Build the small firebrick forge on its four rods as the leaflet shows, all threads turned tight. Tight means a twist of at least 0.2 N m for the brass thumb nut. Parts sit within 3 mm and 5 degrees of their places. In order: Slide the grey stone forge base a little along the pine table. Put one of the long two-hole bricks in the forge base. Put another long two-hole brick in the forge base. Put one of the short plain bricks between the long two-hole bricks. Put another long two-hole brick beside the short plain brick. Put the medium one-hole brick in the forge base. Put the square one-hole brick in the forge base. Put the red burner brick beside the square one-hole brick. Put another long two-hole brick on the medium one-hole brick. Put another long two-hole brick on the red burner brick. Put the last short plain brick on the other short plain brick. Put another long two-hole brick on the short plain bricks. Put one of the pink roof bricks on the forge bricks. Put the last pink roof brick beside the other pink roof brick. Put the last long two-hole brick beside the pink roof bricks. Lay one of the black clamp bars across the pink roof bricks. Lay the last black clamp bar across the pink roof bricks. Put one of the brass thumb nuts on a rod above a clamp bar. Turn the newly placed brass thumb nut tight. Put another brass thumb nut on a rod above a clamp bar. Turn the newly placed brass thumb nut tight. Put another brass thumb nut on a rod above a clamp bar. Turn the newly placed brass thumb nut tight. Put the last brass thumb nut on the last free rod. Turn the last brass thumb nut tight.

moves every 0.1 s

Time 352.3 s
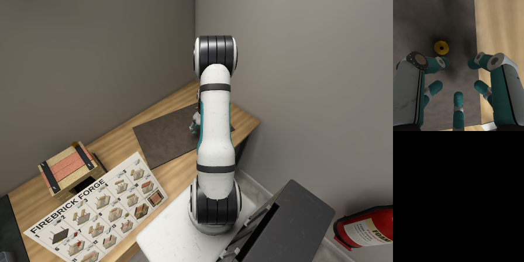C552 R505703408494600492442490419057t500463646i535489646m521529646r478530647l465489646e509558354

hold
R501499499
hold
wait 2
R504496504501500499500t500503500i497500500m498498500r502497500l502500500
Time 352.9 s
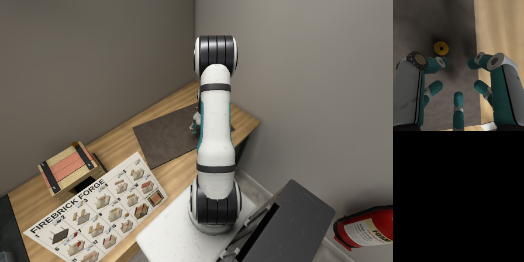C552 R505703409495600492442490419057t500463646i535489646m521529646r478530647l465489646e509558354

R508495510503499498500t500506500i494502500m496495500r504494500l506501500
R512500517505499497500t500509500i491503500m494492500r506492500l509503500
R515508520506499497500t500504500i496501500m498496500r503496500l504501500
R512512517504500497500t500504500i496501500m497496500r503496500l504501500
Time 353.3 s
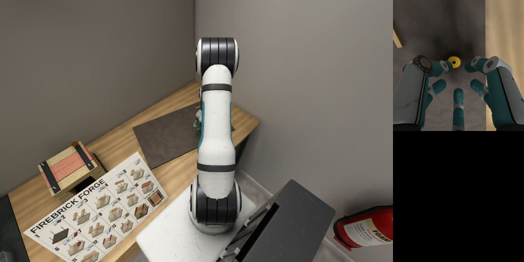C552 R511704416499600499443498418042t500471646i528491646m517523646r483523647l472491646e511560355

R507512509503500498500t500502499i497501499m498497499r502497499l503501499
R503507503t500510496i487504494m492489494r509488494l513504494
Rt500502500i498501500m499499500r501499500l501501500
Rt500502500i497501499m498497499r502497499l503501499
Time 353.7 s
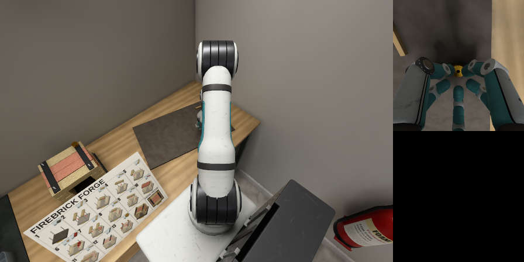C552 R512707418500600500443500418027t500477644i520493643m512517643r488516644l479493643e511562357

Rt500507497i490503496m493491495r506491495l510503496
R500500499t500498501i503499502m502503502r498503501l497499502
R500508499r496506503l495499503
R500517499t500494503
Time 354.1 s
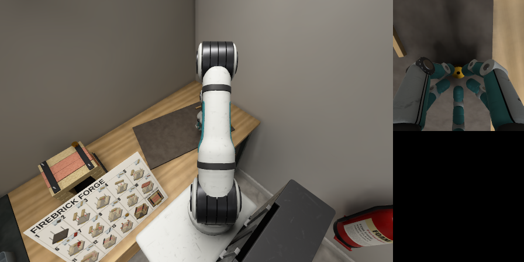C552 R512710418500600500443500418032t500475646i523493646m514519646r486519646l477493646e511563358

R500520499
R500516499500500500500
R500509498
hold
